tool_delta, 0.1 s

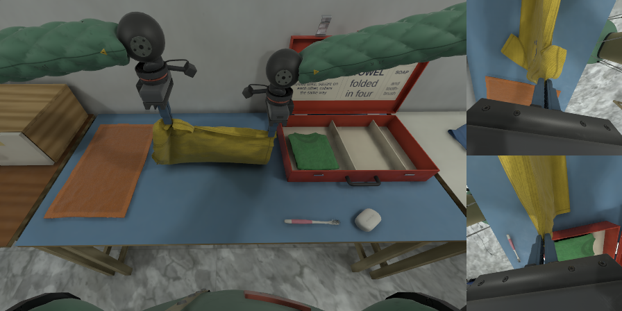R 122 452 472, 0 100 0, -1 0 100, 5. L -183 373 442, 0 100 0, 0 0 -100, 3. Base. Head 0 50. Camera 686, 0 77 64, 100 0 0

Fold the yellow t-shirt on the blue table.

R500509470500500500502 L500486469500500500497
